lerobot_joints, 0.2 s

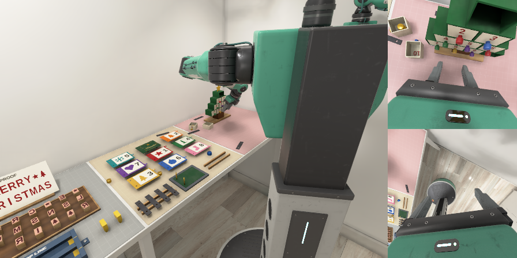R joints 129 59 -107 112 -66 98 -128, 492 -306 1244, 0 0 -100, 0 -100 0, 110. L joints 81 32 -107 83 55 -80 118, 699 276 877, 28 43 -86, 84 -55 0, 49. Torso joints 698. Base. Camera -631 201 1366, 88 20 -43, 20 -98 -6
{"right_j1.pos": 128.9, "right_j2.pos": 58.5, "right_j3.pos": -107.0, "right_j4.pos": 112.1, "right_j5.pos": -65.5, "right_j6.pos": 98.0, "right_j7.pos": -127.7, "right_grip.pos": 100, "left_j1.pos": 81.4, "left_j2.pos": 32.3, "left_j3.pos": -107.2, "left_j4.pos": 83.1, "left_j5.pos": 55.2, "left_j6.pos": -80.4, "left_j7.pos": 118.0, "left_grip.pos": 45, "t1.pos": 697.8, "forward.pos": 0.0, "left.pos": 0.0, "turn_left.pos": 0.0}

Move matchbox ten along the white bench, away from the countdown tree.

{"right_j1.pos": 128.8, "right_j2.pos": 58.6, "right_j3.pos": -107.1, "right_j4.pos": 112.2, "right_j5.pos": -65.7, "right_j6.pos": 97.8, "right_j7.pos": -127.7, "right_grip.pos": 100, "left_j1.pos": 79.3, "left_j2.pos": 39.5, "left_j3.pos": -104.9, "left_j4.pos": 88.3, "left_j5.pos": 60.1, "left_j6.pos": -77.6, "left_j7.pos": 117.2, "left_grip.pos": 60, "t1.pos": 699.2, "forward.pos": 0.1, "left.pos": -0.1, "turn_left.pos": 0.0}
